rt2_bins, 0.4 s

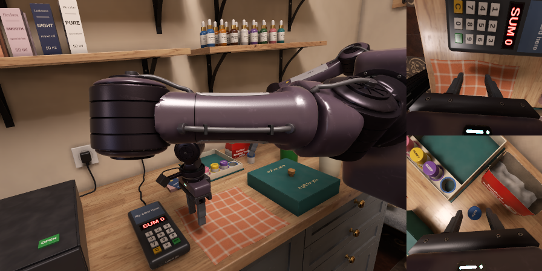R 641 -89 61, 22 26 -94, 77 -64 0, 55. L 392 334 57, 0 0 -100, 100 -2 0, 50. Base. Camera -105 563 478, 83 -45 -32, -50 -86 -8

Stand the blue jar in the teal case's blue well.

0 128 128 117 128 128 128 189 128 128 128 128 128 128 140 128 128 128
